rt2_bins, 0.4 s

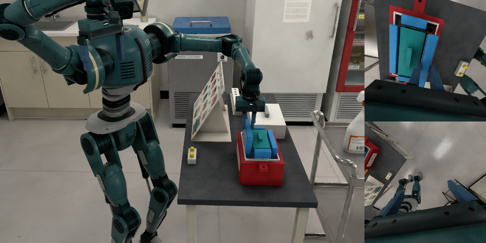R 345 -335 571, 0 0 -100, 0 -100 0, 110. L 530 191 198, 0 0 -100, -82 -57 1, 22. Base. Camera 1134 -951 880, -57 68 -46, 78 63 -2

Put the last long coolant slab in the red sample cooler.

0 128 128 128 128 128 128 0 127 128 100 130 125 128 221 128 128 128
